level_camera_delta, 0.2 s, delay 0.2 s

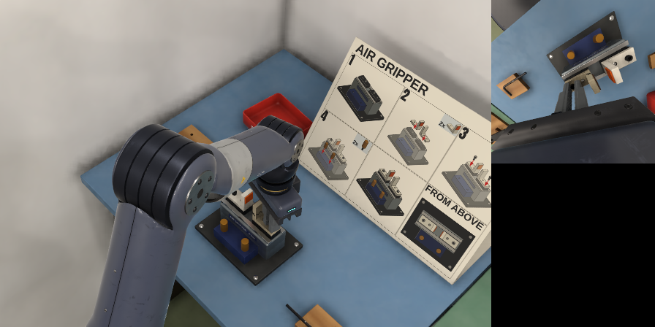R 55 1012 696, 0 100 -1, -49 1 87, 9. Base. Camera 1915, 0 77 64, 100 -1 0

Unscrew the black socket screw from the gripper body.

R500500500500396500491 B500500500
